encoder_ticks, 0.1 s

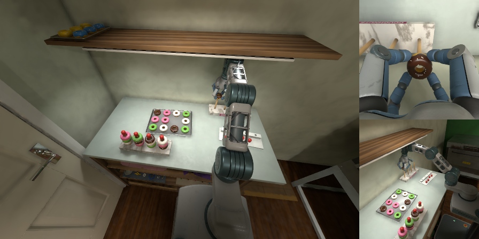R joints 1 1 45 48 -2 78 -45, 766 -15 168, 15 0 -99, 70 71 11, 51, tips 0 -33 157, 33 0 157, 0 37 157, -34 0 157. Torso joints 587. Base. Camera 18 174 707, 66 9 -75, 14 -99 0
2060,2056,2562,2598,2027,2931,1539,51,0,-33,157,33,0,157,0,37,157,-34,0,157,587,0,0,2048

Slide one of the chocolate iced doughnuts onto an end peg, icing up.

2055,2056,2561,2601,2053,2929,1523,36,0,-28,155,26,0,154,0,30,155,-28,0,155,587,0,0,2048
